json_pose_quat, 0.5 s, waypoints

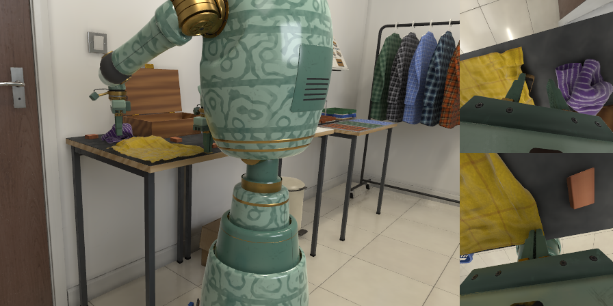R 290 -51 813, -1 1 -100, 1 -100 -1, 2. L 577 141 859, 0 -1 -100, 89 -45 0, 44. Base. Camera -625 868 1094, 64 -73 -22, -75 -67 4
{"right": {"position": [0.290, -0.051, 0.813], "rotation": [0.003, -1.000, -0.006, 0.003], "gripper": 0.002}, "left": {"position": [0.577, 0.141, 0.859], "rotation": [0.004, 0.852, 0.524, -0.005], "gripper": 0.044}, "base": [0.000, 0.000, 0.000]}

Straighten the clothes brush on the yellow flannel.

{"right": {"position": [0.290, -0.051, 0.812], "gripper": 0.006}, "left": {"position": [0.586, 0.156, 0.830], "rotation": [0.001, 0.847, 0.531, -0.001]}}
